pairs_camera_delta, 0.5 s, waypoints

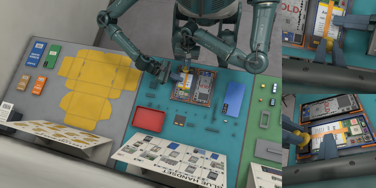R 194 -72 1230, 89 36 27, -28 92 -28, 0. L 219 -133 1218, 6 68 74, -94 -21 27, 14. Base. Camera 1178, -20 -33 -92

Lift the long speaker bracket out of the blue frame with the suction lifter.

R: position x=+1 y=+2 z=+11 rotation rx=+0.9 ry=-1.2 rz=+0.1 grip=+1 | L: position x=+20 y=+65 z=-35 rotation rx=+0.1 ry=+0.0 rz=+0.0 grip=-14 | base forward=+0 left=+0 turn_left=+0.0
